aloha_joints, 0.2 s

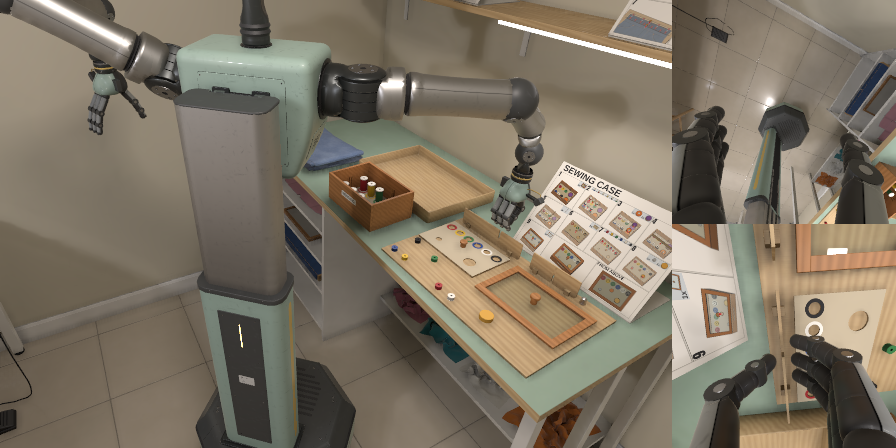R joints 92 77 -127 69 -61 15 -52, 387 -654 109, -5 5 -100, -72 68 7, 16, tips 0 -18 145, 23 16 146, 0 16 147, -23 16 146. L joints 43 138 -52 135 -66 24 -101, 198 526 370, 1 0 -100, 90 -43 1, 126, tips 0 76 145, 23 -74 147, 0 -74 147, -23 -74 147. Torso joints 859. Base. Camera -931 -437 917, 80 20 -56, 26 -97 2
[0.752, 2.408, -0.908, 2.363, -1.155, 0.418, -1.770, 1.00, 0.000, 0.076, 0.145, 0.023, -0.074, 0.147, 0.000, -0.074, 0.147, -0.023, -0.074, 0.147, 1.609, 1.343, -2.209, 1.202, -1.064, 0.260, -0.909, 0.13, 0.000, -0.018, 0.145, 0.023, 0.016, 0.146, 0.000, 0.016, 0.147, -0.023, 0.016, 0.146, 0.859, 0.000, 0.000, 0.000]

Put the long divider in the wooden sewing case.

[0.751, 2.407, -0.907, 2.363, -1.156, 0.418, -1.770, 1.00, 0.000, 0.076, 0.145, 0.023, -0.074, 0.147, 0.000, -0.074, 0.147, -0.023, -0.074, 0.147, 1.564, 1.323, -2.210, 1.187, -1.019, 0.273, -0.893, 0.12, 0.000, -0.017, 0.144, 0.023, 0.015, 0.146, 0.000, 0.016, 0.147, -0.023, 0.015, 0.146, 0.859, 0.000, 0.000, 0.000]
